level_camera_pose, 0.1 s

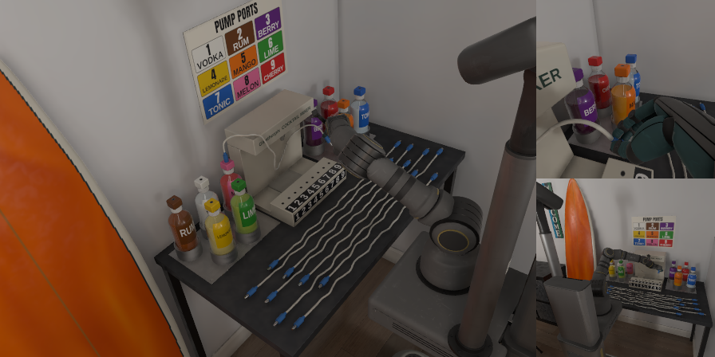R 104 881 1338, -50 73 47, 73 7 67, 4, tips 13 30 104, 20 44 105, 5 49 105. Base. Camera 1072, -7 62 78, 99 11 0
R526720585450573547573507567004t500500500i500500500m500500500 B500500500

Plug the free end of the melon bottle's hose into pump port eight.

R527728582442563551571508570000t502519492i498492497m499490495
